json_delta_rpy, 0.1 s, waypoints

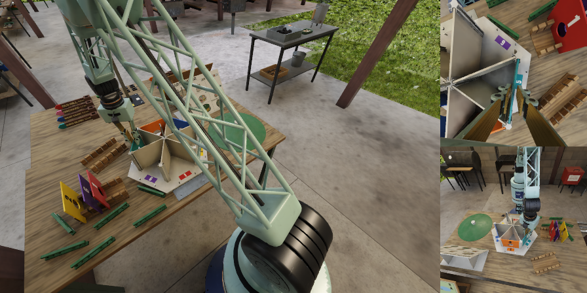R 845 148 175, 0 0 -100, 50 87 0, 18. Base. Camera 43 162 848, 53 -40 -74, -61 -80 0

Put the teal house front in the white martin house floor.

{"arm": {"position": {"x": -0.5, "y": 0.5, "z": 0.8}, "rotation": {"roll": -0.1, "pitch": -0.3, "yaw": 0.1}}, "base": {"forward": 0.1, "left": 0.2, "turn_left": 0.0}}
